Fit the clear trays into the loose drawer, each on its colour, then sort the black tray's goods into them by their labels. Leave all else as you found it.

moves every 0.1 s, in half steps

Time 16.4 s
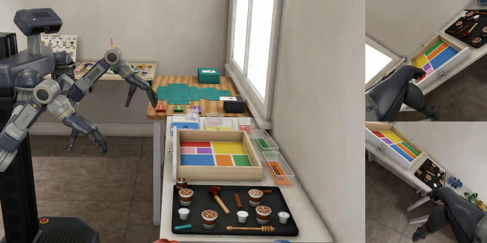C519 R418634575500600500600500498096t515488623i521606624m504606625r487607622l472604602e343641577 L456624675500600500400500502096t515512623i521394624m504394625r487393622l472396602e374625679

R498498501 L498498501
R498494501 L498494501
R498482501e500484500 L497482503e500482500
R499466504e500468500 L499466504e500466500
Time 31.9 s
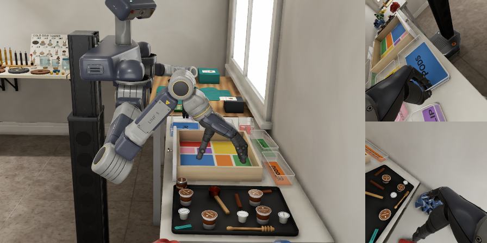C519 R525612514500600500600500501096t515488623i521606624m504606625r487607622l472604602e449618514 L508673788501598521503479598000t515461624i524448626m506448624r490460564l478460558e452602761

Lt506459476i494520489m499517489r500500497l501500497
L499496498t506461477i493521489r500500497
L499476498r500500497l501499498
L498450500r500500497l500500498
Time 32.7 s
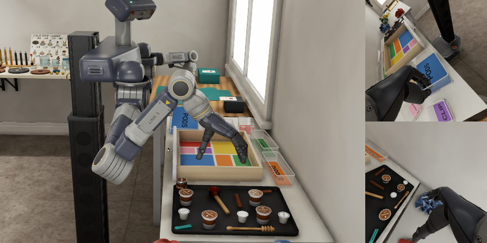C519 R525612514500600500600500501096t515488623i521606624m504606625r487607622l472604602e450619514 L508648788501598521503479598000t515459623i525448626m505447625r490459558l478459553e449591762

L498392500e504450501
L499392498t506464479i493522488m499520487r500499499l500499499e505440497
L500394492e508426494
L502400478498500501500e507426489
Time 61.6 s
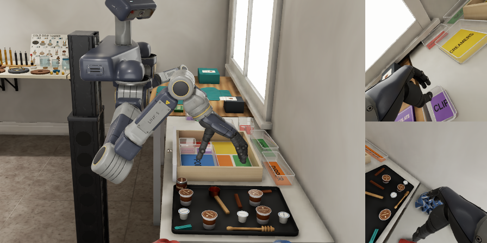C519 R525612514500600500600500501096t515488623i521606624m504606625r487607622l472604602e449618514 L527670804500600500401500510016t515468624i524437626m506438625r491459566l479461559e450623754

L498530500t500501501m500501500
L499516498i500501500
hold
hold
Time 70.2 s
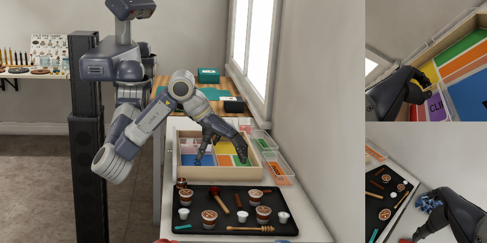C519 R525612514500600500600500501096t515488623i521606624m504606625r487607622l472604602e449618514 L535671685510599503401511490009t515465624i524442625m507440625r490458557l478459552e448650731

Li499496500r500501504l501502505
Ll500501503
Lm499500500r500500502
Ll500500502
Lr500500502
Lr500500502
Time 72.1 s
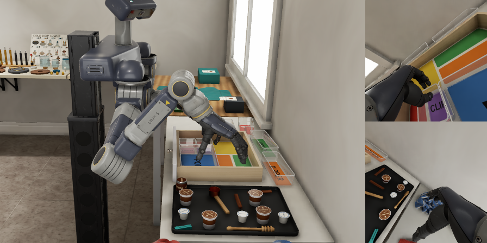C519 R525612514500600500600500501096t515488623i521606624m504606625r487607622l472604602e449618514 L536669686510599503401511490016t515469625i523438625m506438625r490460566l479461559e459637745

L512440526500502500500
L525438550500504502500
L536460571500506502500
L544484586500506502500
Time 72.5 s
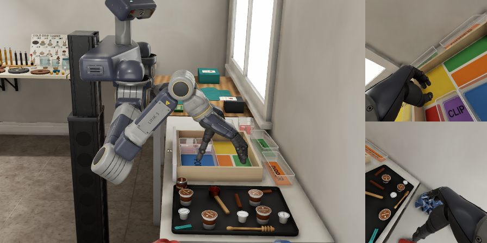C519 R525612514500600500600500501096t515488623i521606624m504606625r487607622l472604602e449618514 L541657695509600502401509492016t515469625i523438625m506438625r490460566l479461559e460631750

L547494592499506504500e477458527
L549498591499506504500e488458524
L549500591500506502500e496464517
L547500590500506502500e500470515
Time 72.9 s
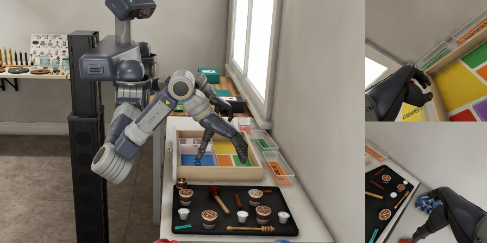C519 R525612514500600500600500501096t515488623i521606624m504606625r487607622l472604602e449618514 L552657715506600501400506497016t515469625i523438625m506438625r490460566l479461559e457622755

L547498590500506502500e509472513
L548498588500506502500e518474511
L548500588500506502500e525476508
L548500588500506502500
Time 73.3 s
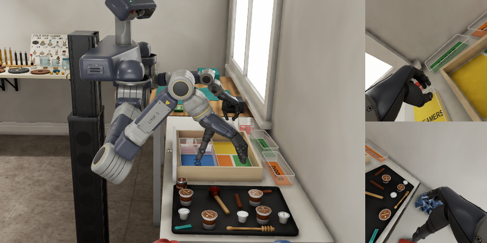C519 R525612514500600500600500501096t515488623i521606624m504606625r487607622l472604602e449618514 L563657735504600500400504502016t515469625i523438625m506438625r490460566l479461559e460616757

L548498588501506502500
L546500588501506502500
L546500588499506504500
L542502585500506502500e555482495
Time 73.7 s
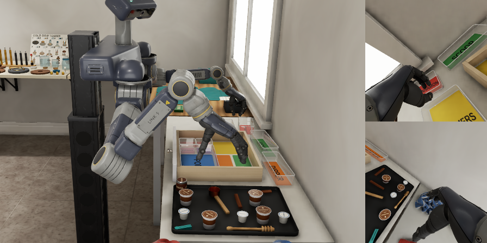C519 R525612514500600500600500501096t515488623i521606624m504606625r487607622l472604602e449618514 L573657752502600500400502506016t515469625i523438625m506438625r490460566l479461559e470613757

L532512562502504500500
L517522537502502500500
L506516518
L500504506
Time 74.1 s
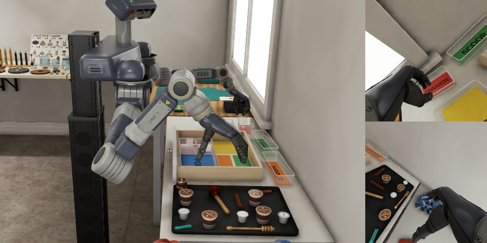C519 R525612514500600500600500501096t515488623i521606624m504606625r487607622l472604602e449618514 L579660764500600499400500509016t515469625i523438625m506438625r490460566l479461559e477612756

hold
L498500500
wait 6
L498498500
hold
hold
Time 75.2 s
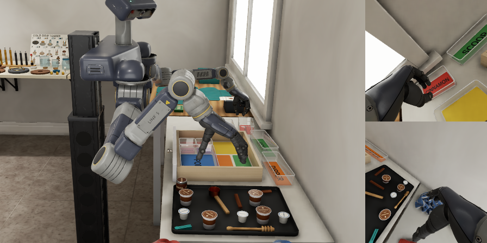C519 R525612514500600500600500501096t515488623i521606624m504606625r487607622l472604602e449618514 L579660764500600500400500509016t515469625i523438625m506438625r490460566l479461559e477612756

L498512500
L499528498
L499538498
L498538500t500499500i500501500m500501500
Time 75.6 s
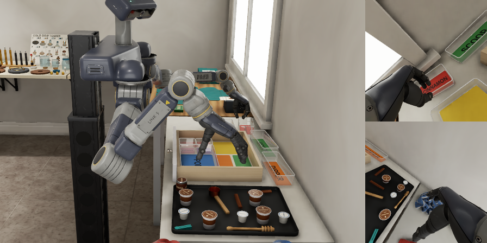C519 R525612514500600500600500501096t515488623i521606624m504606625r487607622l472604602e449618514 L579665764500600500400500509016t515469625i523438625m506438625r490460566l479461559e477615755

L498536500
L498530500
L498516500
hold
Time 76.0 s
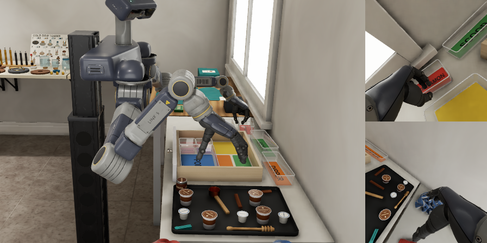C519 R525612514500600500600500501096t515488623i521606624m504606625r487607622l472604602e449618514 L579672764500600500400500509014t515468625i523439625m506439625r490460566l479461559e478618753

L498498500502500500500
Lt500495500i500504500m500504500
L498498500500500500500t500494500m500505500
Lt500494500i500505500m500505500
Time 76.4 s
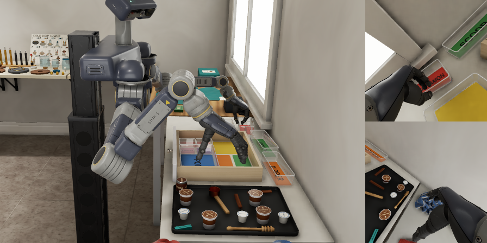C519 R525612514500600500600500501096t515488623i521606624m504606625r487607622l472604602e449618514 L579672764500600501400500509010t515465625i524441625m506441625r490460566l479461559e478618753

Lt500494500i500505500m500505500
Lt500494500i500505500m500505500
Lt500498500i500505500m500503500
Lt501483493i498507497m500507496r500500499l500500499
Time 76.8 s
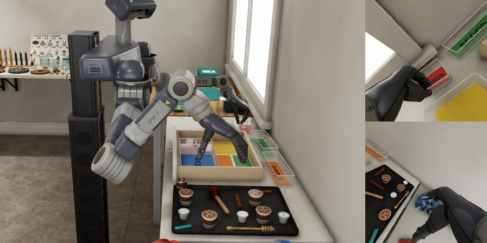C519 R525612514500600500600500501096t515488623i521606624m504606625r487607622l472604602e449618514 L579672764500600500400500509000t515461626i524446626m506446626r490460566l479461559e478618753

Lt504468483i496514493m499514491r500500497l500500497
Lt506458473i495519489m498519487
Lt506460475r500500497l501499497
Lt506460476i496520490r500500497
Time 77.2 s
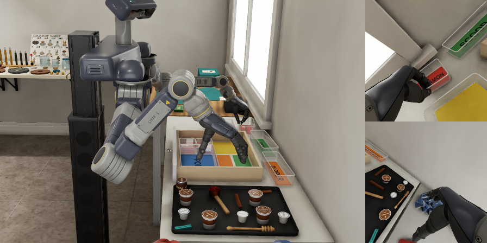C519 R525612514500600500600500501096t515488623i521606624m504606625r487607622l472604602e449618514 L579672764500600500400500509000t516458624i524447625m507447625r490460562l479460556e478618753

Ll501499498
Lr500499497l500500498
L498494501
L498474501r500499497l500500498e500482508
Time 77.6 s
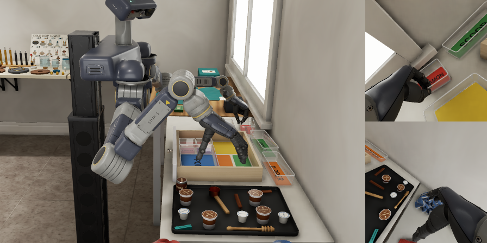C519 R525612514500600500600500501096t515488623i521606624m504606625r487607622l472604602e449618514 L579672764500600500400500509000t515458624i523446625m507447625r490459559l479460554e478618753

L498448500e499472512
L491420494500504500500e494464515
L483404487500510498500i496521489r500499498l500499499e489462518
L467416475499522498500e475472516
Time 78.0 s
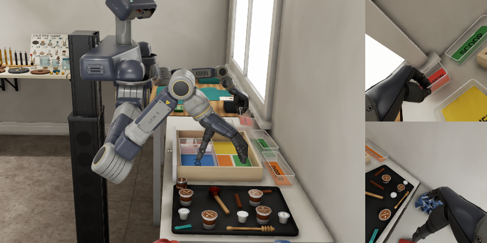C519 R525612514500600500600500501096t515488623i521606624m504606625r487607622l472604602e449618514 L578656763500600501401500512000t515458624i523446625m507447625r490458557l478459552e475611757

L454442463499532498500
L446468460499536496500
L445490457497536495500
L445500457497538495500
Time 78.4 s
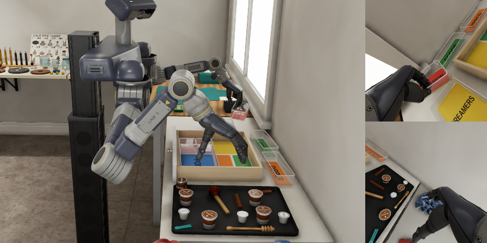C519 R525612514500600500600500501096t515488623i521606624m504606625r487607622l472604602e449618514 L567648754503600499407503537000t515458624i523446625m506447625r490458556l478459551e467611758

L447500458497538497500e468518498
L447500458497538497500e471512499
L445500457497538497500
L444498459497536497500
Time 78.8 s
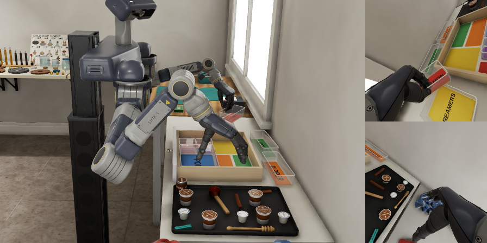C519 R525612514500600500600500501096t515488623i521606624m504606625r487607622l472604602e449618514 L555648745506600496422507562000t515458624i523446625m506447625r490458556l478459551e459615758

L446498460495536497500
L447500458495538497500
L447500458496538499500e483508496
L447500458496538499500e484502498
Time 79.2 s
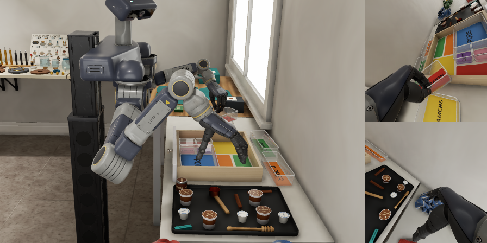C519 R525612514500600500600500501096t515488623i521606624m504606625r487607622l472604602e449618514 L544648735506599492443510581000t515458624i523446625m506447625r490458556l478459551e454619756

L446500460494536499500
L446500460494536499500
L447498458496538499500
L447498458496538499500
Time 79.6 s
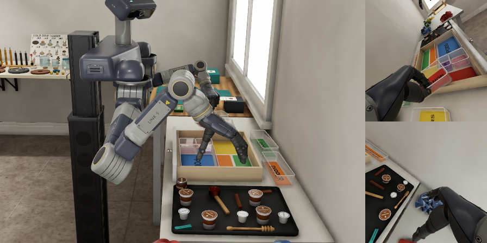C519 R525612514500600500600500501096t515488623i521606624m504606625r487607622l472604602e449618514 L532648726505599487469514594000t515458624i523446625m506447625r490458556l478459551e451621755

L446500460494536500500
L448502460494534500500e497504497
L454506463496532501500e494502499
L467518475498522501500
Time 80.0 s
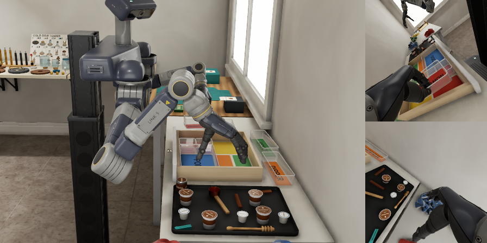C519 R525612514500600500600500501096t515488623i521606624m504606625r487607622l472604602e449618514 L521649717501599483494517598000t515458624i523446625m506447625r490458556l478459551e449623754

L483530487498512500500
L493524496498506500500
hold
L498500500
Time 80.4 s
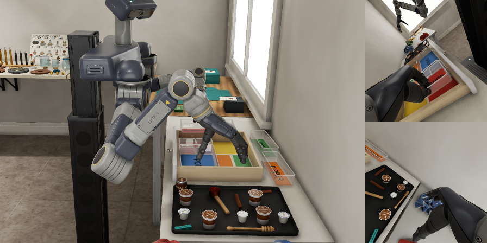C519 R525612514500600500600500501096t515488623i521606624m504606625r487607622l472604602e449618514 L519654715500598482500518598000t515458624i523446625m506447625r490458556l478459551e449625753

hold
hold
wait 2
L498502500504502501500
L499504498506504501500
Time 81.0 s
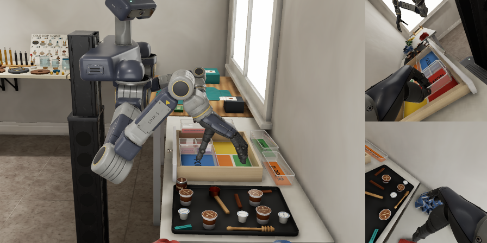C519 R525612514500600500600500501096t515488623i521606624m504606625r487607622l472604602e449618514 L519654715500599483501517599000t515458624i523446625m506447625r490458556l478459551e449625753

L499506496508504502500
L499506496508502500500
L499502498504502499500
L498502500
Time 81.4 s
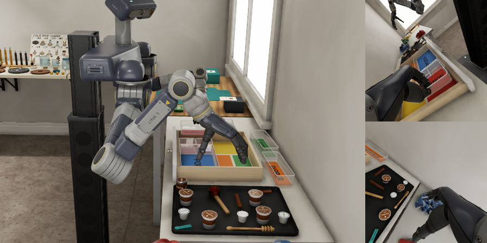C519 R525612514500600500600500501096t515488623i521606624m504606625r487607622l472604602e449618514 L519655714499599488503512599000t515458624i523446625m506447625r490458556l478459551e450625753

L498512501
L498522501
L498526500
L498524500
